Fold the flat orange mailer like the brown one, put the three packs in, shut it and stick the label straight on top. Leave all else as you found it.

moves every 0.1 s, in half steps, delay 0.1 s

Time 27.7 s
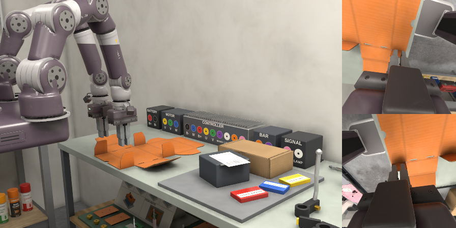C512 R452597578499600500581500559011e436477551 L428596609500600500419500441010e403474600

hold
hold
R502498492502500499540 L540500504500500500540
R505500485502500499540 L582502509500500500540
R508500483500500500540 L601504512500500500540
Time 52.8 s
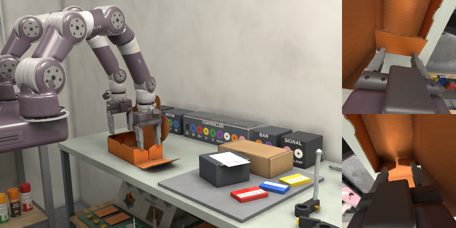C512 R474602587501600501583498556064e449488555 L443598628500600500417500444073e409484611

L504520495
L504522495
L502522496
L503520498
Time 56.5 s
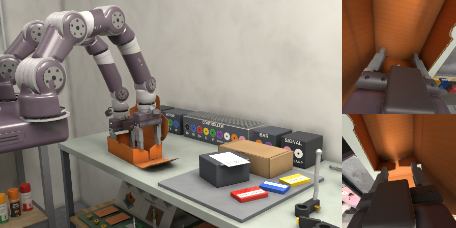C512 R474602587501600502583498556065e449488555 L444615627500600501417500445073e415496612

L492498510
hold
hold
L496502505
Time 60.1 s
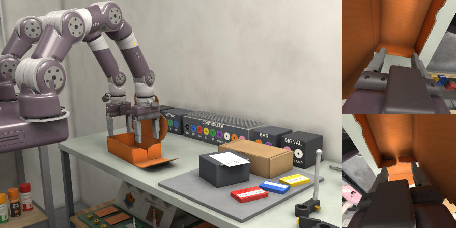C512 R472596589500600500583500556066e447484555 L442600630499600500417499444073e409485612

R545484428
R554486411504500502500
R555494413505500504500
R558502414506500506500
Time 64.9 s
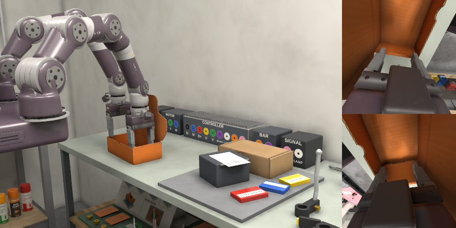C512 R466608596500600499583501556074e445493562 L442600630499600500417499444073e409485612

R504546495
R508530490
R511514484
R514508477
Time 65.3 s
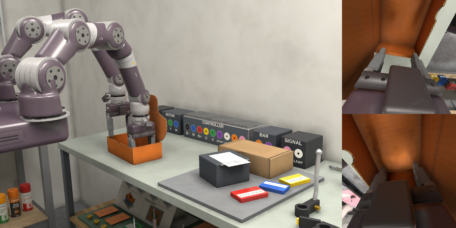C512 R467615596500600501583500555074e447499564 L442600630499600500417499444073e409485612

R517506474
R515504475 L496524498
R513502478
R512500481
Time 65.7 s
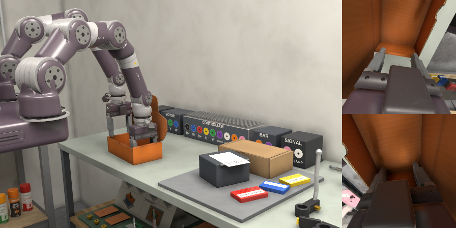C512 R469615592499600501583500555074e449499561 L442600630500600500417499444073e409485612

R511500487
R509500488
hold
hold
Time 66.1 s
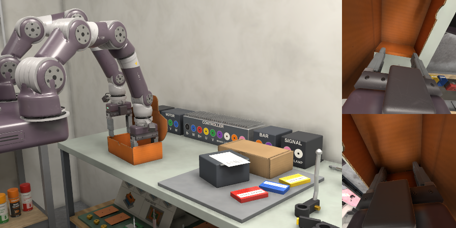C512 R470615591500600500583500555074e449499561 L442600630500600499417499444073e409485612

R507500489
R509498488
hold
hold
R507500489
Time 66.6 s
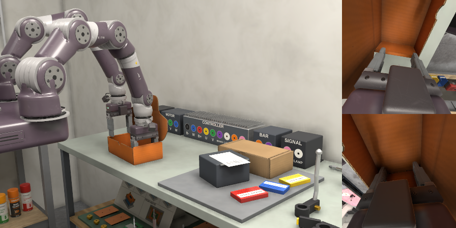C512 R470615591500600500583500555074e449498561 L442600630500600499417499444073e409485612

hold
hold
R509500488
R508500486
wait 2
R506502491
R502504496
R499504498
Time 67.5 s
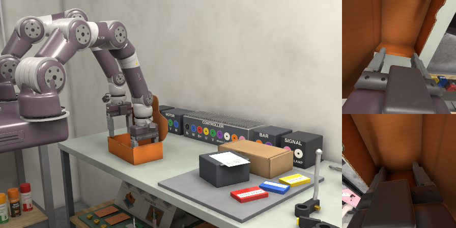C512 R470615591500600500584500555074e449499561 L442600629500600499417499444073e409485612

R498502501
R494496509
R491484512
R493452511
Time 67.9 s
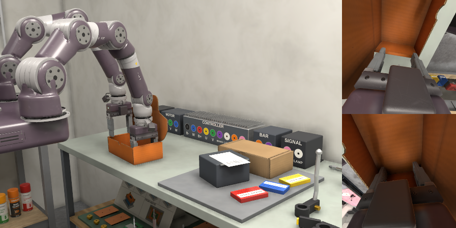C512 R469614592500600500583500555074e448498562 L442600630500600499417499444073e409485612

R496424505
R502416499
R506426494
R510456485
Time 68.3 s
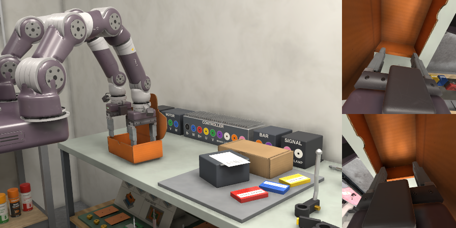C512 R469598592500600501583500555074e445486557 L442600630500600500417499444073e409485612

R515486479
R517508478
R514518485
R506522491
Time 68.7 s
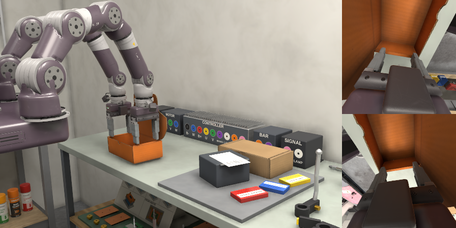C512 R472598588500600500583500555074e446484555 L442600630500600500417499444073e409485612

R501522497
R497518499
R496518500
R495522499
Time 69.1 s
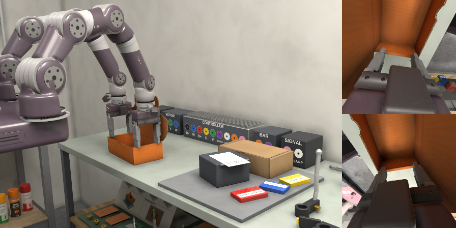C512 R472600588499600500583500555074e448487555 L442600630500600499417500444073e409485612

R493524497
hold
hold
R497498499 L496498500
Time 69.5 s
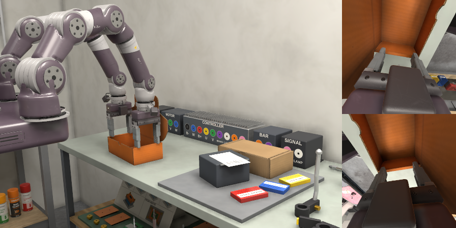C512 R472600588499600500583500555074e448487555 L442600629500600499417500444073e409485612

R501472497499502498500 L497470502
R501450483501510497500 L483440515
R496442463502522499500 L459424525
R496454455500538500500 L437432531
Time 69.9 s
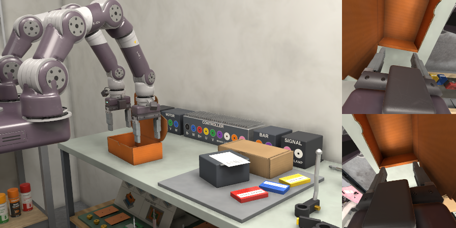C512 R472592585500600500587500549074e446479551 L439590633500600500417500444073e403477611

R501468460500550500500 L430444535
R508480467500556500500 L423460539
R511484468500556500500 L417472541
R512486465498556501500 L414478540
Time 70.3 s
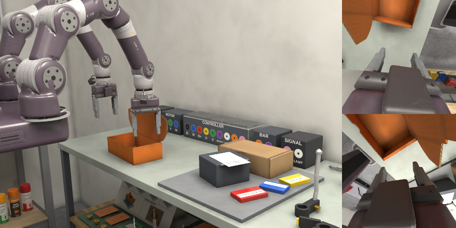C512 R473588578500600500599500516074e445475546 L425581640501600500417501444073e393470613

R511488461498556501500 L413478538
R513490459500556500500 L411478538
R514494461500556500500 L411478538
R515494463500556500500 L412478540
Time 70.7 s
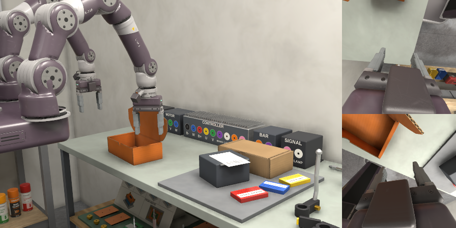C512 R476585569500600500595500469074e446471540 L405576650501600500417501444073e379464616

R515494463500554500500 L412478540
R515494463500554500500 L412478540502500503500
R515494463500556500500 L419480535
R516494460500556500500 L448486522
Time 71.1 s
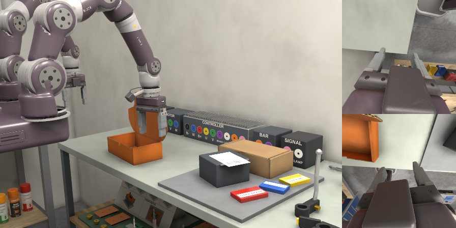C512 R479584562500600500578501437074e447470536 L389572658501600500417501444073e372462617

R515494463499552498500
R509496476499532498500 L497498499
hold
hold
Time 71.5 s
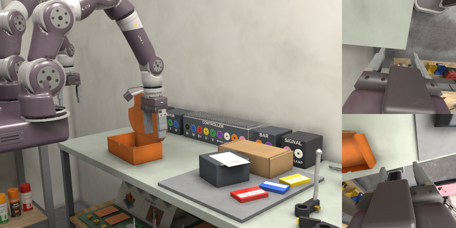C512 R481583556500600500556500417074e448469532 L385571660500600500417500444073e369461618

R499498498500500500500
hold
R499500498
hold
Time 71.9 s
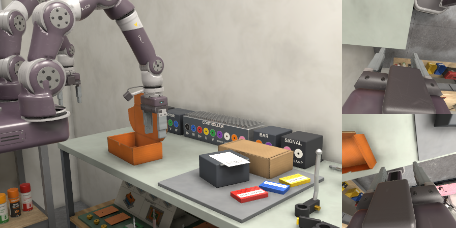C512 R481583556500600500555500417074e448469532 L385571660500600500417500444073e369461618

L498498497
R498500497 L495498496
hold
R498498497
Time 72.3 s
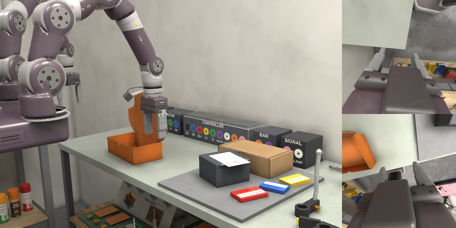C512 R481583556500600500555500417074e448469532 L385571660500600500417500444073e368461618

hold
hold
B500498501
B502488503
B505473506
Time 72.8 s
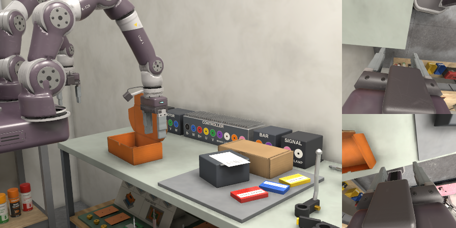C512 R481583556500600500556500417074e450469531 L385571660500600500417500444073e369461616

B508459509
B510449511
B511444513
B511444513
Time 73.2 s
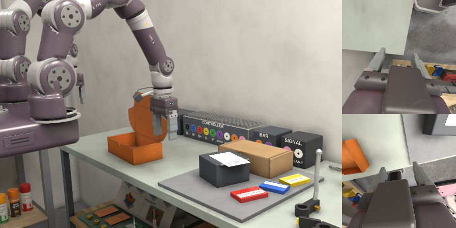C512 R495583546500600500558500418074e465469519 L395571647500600500419500442073e382461602

B510450512
B508460509
B505474506
hold
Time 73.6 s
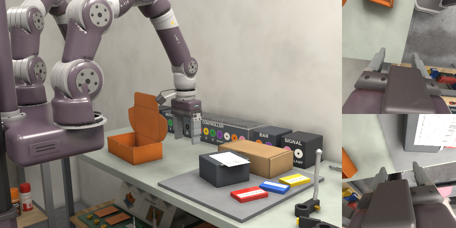C512 R508583536500600500560500420074e476469511 L406571634500600501421500439073e391461592

hold
hold
hold
hold
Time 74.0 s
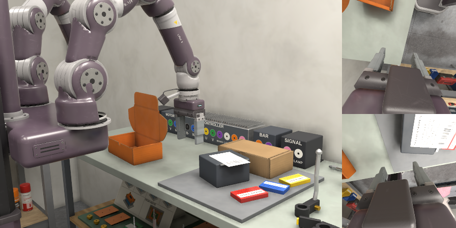C512 R509583536500600500561500421074e478469510 L406572634500600500421500439073e393461590

hold
hold
hold
hold
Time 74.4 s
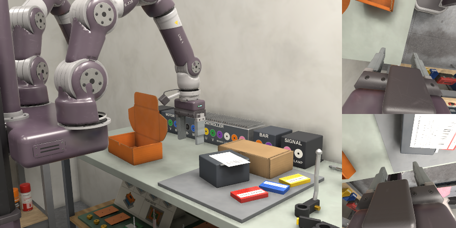C512 R510583535500600500561500421074e478469510 L407571633500600500421500439073e393461590

hold
R527502467501506497500
R555506436504512495500
R567510422506514494500
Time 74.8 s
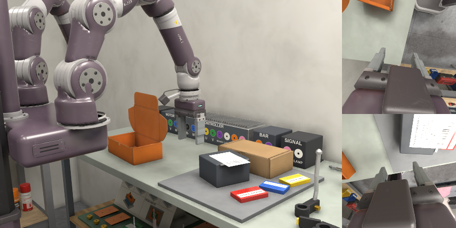C512 R513584531501600500558500419074e481469506 L406571634500600500421500439073e393461590

R566510420503514493500
R564508421502514492500
R564506424502516492500
R566508423502516492500
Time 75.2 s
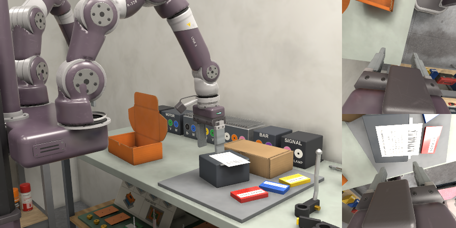C512 R527586515506600504550500413074e488471497 L407571633500600500421500439073e393461590

R566508423502514492500
R566508423504514491500
R561508428503514493500
R539504453501510495500
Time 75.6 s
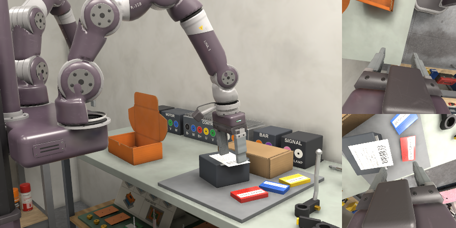C512 R539588501511599505541500409074e493474490 L407571633500600500421500439073e393461590

hold
hold
hold
R499498498
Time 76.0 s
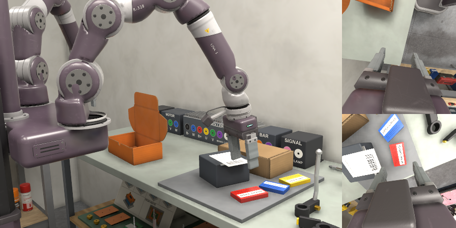C512 R544588495513599505537500407074e495475486 L407571633500600500421500439073e393461590

R501502497500500500494
R505526501
R511550503
R511564503
